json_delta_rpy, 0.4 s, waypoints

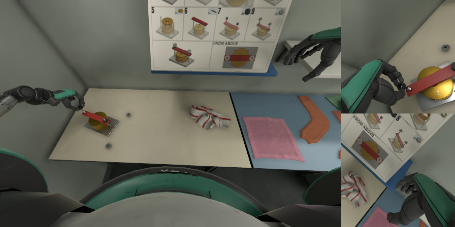R 419 -378 1193, 0 1 -100, 98 18 0, 65, tips 15 7 124, 21 86 126, 4 86 125, -13 87 122, -28 89 109. L 446 495 920, 0 0 -100, -97 26 0, 13, tips 15 -30 124, 24 -59 125, 6 -57 125, -10 -43 56, -22 -42 51. Base. Head 2 55. Camera 79 3 1431, 55 2 -83, 4 -100 0

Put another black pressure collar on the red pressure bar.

{"right": {"position": {"x": -0.1, "y": -0.2, "z": -0.1}, "thumb": {"thumb_x": -0.2, "thumb_y": -0.4, "thumb_z": -0.3}, "index": {"index_x": -0.1, "index_y": -0.5, "index_z": 0.0}, "middle": {"middle_x": 0.0, "middle_y": -0.3, "middle_z": -0.4}, "ring": {"ring_x": -0.2, "ring_y": 0.5, "ring_z": 0.0}, "little": {"little_x": 0.1, "little_y": 0.0, "little_z": 0.2}}, "left": {"position": {"x": -1.7, "y": -3.0, "z": -1.5}, "grip": 0.00, "thumb": {"thumb_x": 1.0, "thumb_y": -11.8, "thumb_z": -3.5}, "index": {"index_x": -1.1, "index_y": 5.7, "index_z": -1.9}, "middle": {"middle_x": -0.6, "middle_y": 5.9, "middle_z": -1.9}, "ring": {"ring_x": -0.3, "ring_y": 0.6, "ring_z": 0.5}, "little": {"little_x": 0.4, "little_y": 0.0, "little_z": 0.0}}, "base": {"forward": 0.2, "left": 0.1, "turn_left": 0.0}}
